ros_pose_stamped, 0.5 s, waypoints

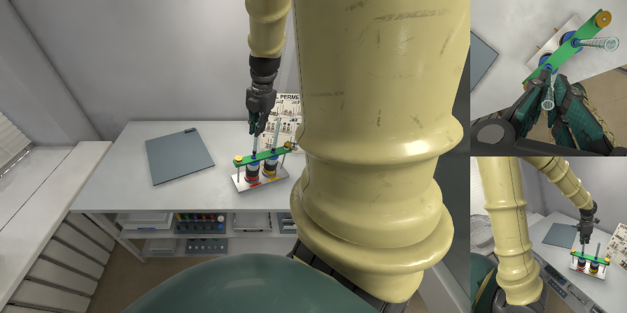R 482 -449 303, 0 0 -100, -98 -21 -1, 10. Head -39 45. Camera 113 -51 705, 55 -44 -71, -63 -78 0
pose: {position: {x: 0.4820, y: -0.4490, z: 0.3026}, orientation: {x: -0.778, y: 0.628, z: 0.000, w: 0.003}}
gripper: {position: 0.0098}
head: {pan: -0.677, tilt: 0.792}

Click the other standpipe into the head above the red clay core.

pose: {position: {x: 0.4828, y: -0.4489, z: 0.2924}, orientation: {x: -0.778, y: 0.628, z: -0.001, w: 0.003}}
gripper: {position: 0.0000}
head: {pan: -0.675, tilt: 0.791}
